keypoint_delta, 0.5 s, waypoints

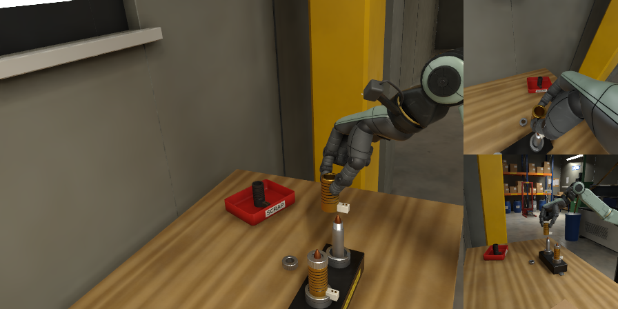R 143 332 610, -47 88 -7, -16 0 99, 12, tips 20 34 148, 21 78 150, 8 54 76, -13 51 67. Base. Camera 553, -5 39 92, 99 11 0

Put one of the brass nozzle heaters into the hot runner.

R512501495499500511503500487t503523493i503477493m500500500r500499501 B500500500
